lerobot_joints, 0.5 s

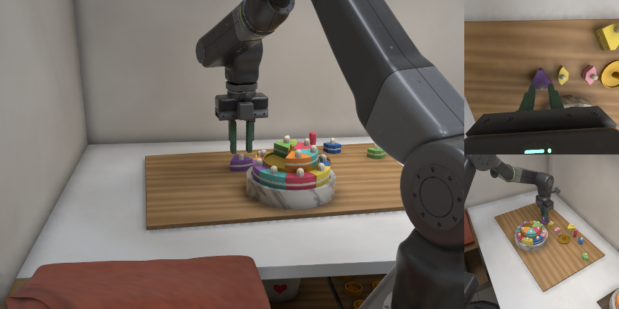R joints 25 59 57 0 64 15, 617 -333 65, 0 0 -100, -65 -76 0, 26. Torso joints 445. Base. Camera -46 599 462, 56 -76 -34, -80 -59 0
{"j1.pos": 25.1, "j2.pos": 58.7, "j3.pos": 57.2, "j4.pos": 0.1, "j5.pos": 63.9, "j6.pos": 15.1, "grip.pos": 23, "t1.pos": 445.0, "forward.pos": 0.0, "left.pos": 0.0, "turn_left.pos": 0.0}

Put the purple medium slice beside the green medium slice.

{"j1.pos": 25.1, "j2.pos": 59.9, "j3.pos": 57.6, "j4.pos": 0.2, "j5.pos": 62.3, "j6.pos": 15.1, "grip.pos": 0, "t1.pos": 445.1, "forward.pos": -0.1, "left.pos": -0.1, "turn_left.pos": 0.0}
